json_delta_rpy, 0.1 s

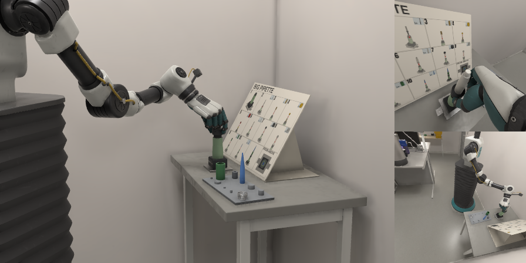R 602 -377 136, 36 -9 -93, -18 -98 2, 20, tips 15 23 124, 15 71 125, 7 45 63, -10 42 56, -22 42 51. Base. Camera -945 -1038 468, 89 42 -20, 43 -90 -1

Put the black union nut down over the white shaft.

{"arm": {"position": {"x": 0.9, "y": 0.0, "z": -0.5}, "rotation": {"roll": -0.1, "pitch": -0.1, "yaw": -0.7}, "grip": 0.22, "thumb": {"thumb_x": 0.2, "thumb_y": -3.6, "thumb_z": 0.0}, "index": {"index_x": 0.0, "index_y": 3.3, "index_z": 0.0}, "ring": {"ring_x": 0.1, "ring_y": -1.2, "ring_z": 0.1}}}
